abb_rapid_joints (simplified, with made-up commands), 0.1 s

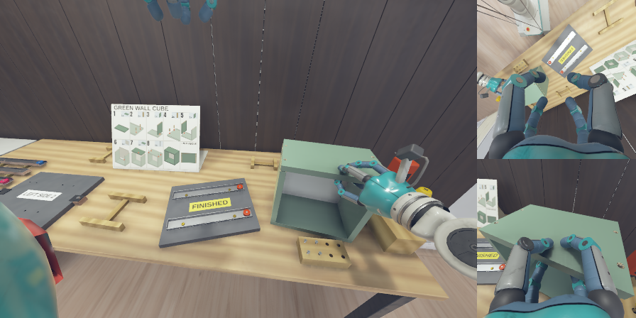R joints 20 7 -33 80 44 -18 106, 537 20 235, 68 69 -23, 40 -62 -68, 21, tips 0 -16 122, 17 0 122, 0 19 123, -18 0 123. L joints 103 85 -80 125 116 -90 12, 341 291 522, -1 0 -100, -66 75 1, 48, tips 0 31 123, 31 0 123, 0 -30 123, -30 0 123. Torso joints 646. Base. Head 36 34. Camera 147 52 479, 67 49 -57, 59 -81 0
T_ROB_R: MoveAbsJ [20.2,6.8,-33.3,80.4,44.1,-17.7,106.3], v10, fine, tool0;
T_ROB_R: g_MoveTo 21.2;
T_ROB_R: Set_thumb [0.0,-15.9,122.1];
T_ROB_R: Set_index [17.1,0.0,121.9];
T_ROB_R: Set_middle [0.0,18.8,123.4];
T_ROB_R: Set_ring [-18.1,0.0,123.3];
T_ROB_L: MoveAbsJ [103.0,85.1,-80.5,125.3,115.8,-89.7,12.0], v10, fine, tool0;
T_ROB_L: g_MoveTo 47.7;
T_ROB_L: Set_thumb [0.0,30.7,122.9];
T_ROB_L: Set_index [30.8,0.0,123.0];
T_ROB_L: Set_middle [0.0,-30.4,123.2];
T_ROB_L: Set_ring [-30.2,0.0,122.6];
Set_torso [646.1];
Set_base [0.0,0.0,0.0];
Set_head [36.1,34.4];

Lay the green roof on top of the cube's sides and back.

T_ROB_R: MoveAbsJ [20.4,6.8,-33.2,79.9,44.1,-18.1,106.5], v20, fine, tool0;
T_ROB_R: g_MoveTo 6.3;
T_ROB_R: Set_thumb [1.0,-9.5,119.2];
T_ROB_R: Set_index [5.5,5.0,117.1];
T_ROB_R: Set_middle [3.0,1.8,114.5];
T_ROB_R: Set_ring [-2.1,5.0,114.3];
T_ROB_L: MoveAbsJ [103.0,85.1,-80.5,125.2,115.8,-89.7,12.0], v10, fine, tool0;
T_ROB_L: g_MoveTo 47.8;
T_ROB_L: Set_thumb [0.0,31.3,122.9];
T_ROB_L: Set_index [30.9,0.0,123.0];
T_ROB_L: Set_middle [0.0,-31.1,123.1];
T_ROB_L: Set_ring [-31.3,0.0,122.7];
Set_base [-0.1,0.0,0.0];
